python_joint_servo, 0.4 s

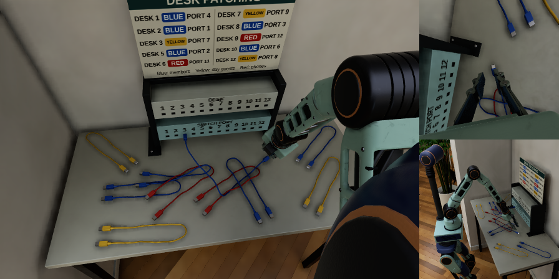R joints -10 33 -7 119 -10 3 67, 568 20 78, 44 -4 -90, -71 -63 -32, 27. Torso joints 402. Base. Camera -2 252 820, 64 -1 -77, 1 -100 2
arm.servo_j([-0.177, 0.568, -0.123, 2.085, -0.180, 0.046, 1.169])
arm.gripper.move(0.027)
torso.move(0.402)
base.move(0.000, 0.000, 0.000)

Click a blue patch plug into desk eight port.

arm.servo_j([-0.140, 0.617, -0.095, 2.103, -0.183, -0.046, 1.154])
